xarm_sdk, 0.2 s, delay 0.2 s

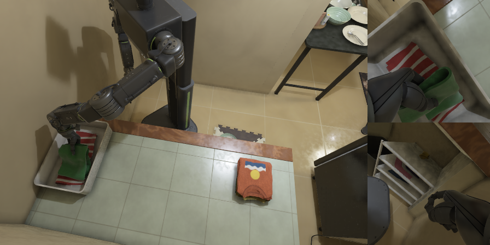R 181 -208 643, 0 0 -100, 74 67 0, 0, tips 28 66 79, 24 92 102, 4 34 54, -9 31 50, -19 31 46. L 616 161 969, 51 67 -53, 32 42 85, 9, tips 14 -28 106, 17 -50 106, 4 -49 106, -10 -57 102, -25 -78 91. Base. Camera 395 719 1909, -29 -36 -89, -81 58 2
right.set_servo_cartesian([180.9, -207.5, 643.0, 179.9, 0.1, 132.1])
right.set_gripper_position(0)
right.move_thumb(27.9, 65.8, 79.2)
right.move_index(24.1, 92.4, 101.9)
right.move_middle(4.5, 33.7, 54.0)
right.move_ring(-8.5, 31.4, 49.7)
right.move_little(-18.8, 31.2, 45.6)
left.set_servo_cartesian([616.2, 161.2, 969.5, 122.2, -0.1, 142.8])
left.set_gripper_position(96)
left.move_thumb(13.8, -27.8, 105.7)
left.move_index(17.4, -50.2, 106.3)
left.move_middle(3.7, -48.7, 106.2)
left.move_ring(-10.3, -56.9, 102.3)
left.move_little(-25.1, -78.5, 90.6)
base.move(0.0, 0.0, 0.0)

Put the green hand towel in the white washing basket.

right.set_servo_cartesian([181.1, -207.4, 643.1, 179.9, 0.1, 132.1])
right.move_thumb(27.5, 66.3, 79.5)
right.move_index(24.0, 91.9, 101.9)
right.move_middle(4.4, 33.7, 54.0)
right.move_ring(-8.6, 31.5, 49.6)
right.move_little(-18.6, 31.2, 45.6)
left.set_servo_cartesian([611.6, 154.7, 960.7, 121.5, 0.0, 142.8])
left.set_gripper_position(0)
left.move_thumb(14.5, -35.8, 103.2)
left.move_index(17.2, -45.9, 105.1)
left.move_middle(3.8, -45.3, 104.7)
left.move_ring(-10.3, -56.6, 102.3)
left.move_little(-25.0, -78.4, 90.8)
base.move(0.1, -0.1, 0.0)
